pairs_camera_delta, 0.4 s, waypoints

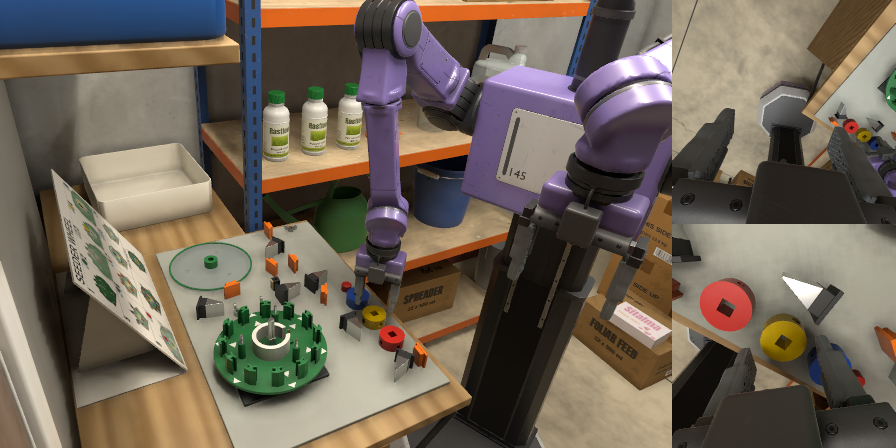R 84 162 1095, -6 85 52, -96 -20 21, 61. L 257 69 589, -7 85 52, -79 -36 49, 94. Base. Camera 770, 7 -85 -52

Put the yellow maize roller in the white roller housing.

R: position x=-1 y=+25 z=+16 rotation rx=+0.4 ry=+0.2 rz=+0.1 | L: position x=+1 y=+0 z=+0 | base forward=+0 left=+0 turn_left=+0.0
